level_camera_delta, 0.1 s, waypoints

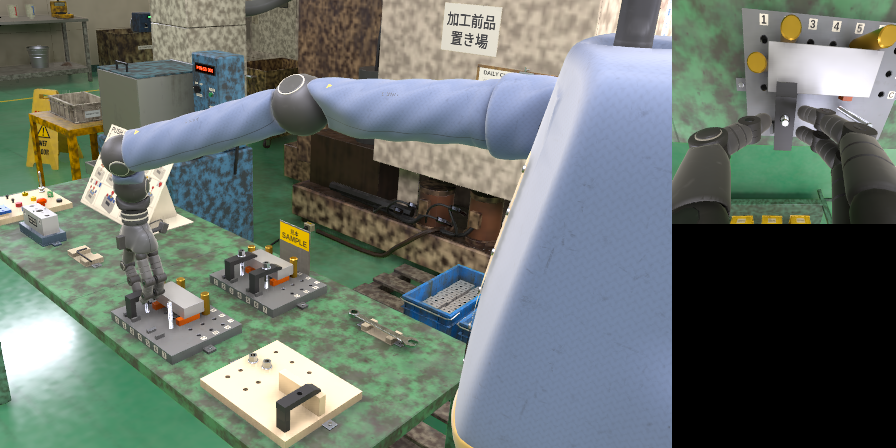R -440 757 1376, 3 100 -3, 73 -4 -69, 33, tips 0 -28 177, 15 27 178, -15 27 178. Base. Camera 825, 1 38 92, 100 -4 0

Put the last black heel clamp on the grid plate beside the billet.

R510460490501500499499t500500500i500500500m500500500 B500500500
